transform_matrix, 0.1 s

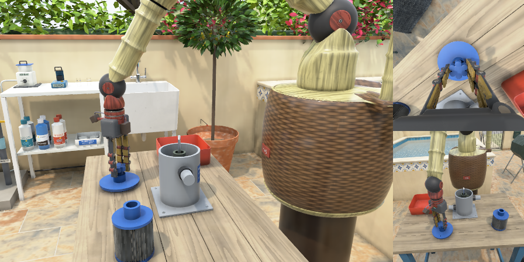R 664 -137 862, 0 0 -100, -47 -88 0, 44. Camera 549 844 1291, -14 -94 -30, -99 15 0
matrix: 0.884 -0.468 0.001 0.664 -0.468 -0.884 -0.003 -0.137 0.002 0.002 -1.000 0.862; gripper: 0.044

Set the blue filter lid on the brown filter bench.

matrix: 0.884 -0.468 0.008 0.664 -0.468 -0.884 -0.003 -0.137 0.008 -0.001 -1.000 0.860; gripper: 0.058
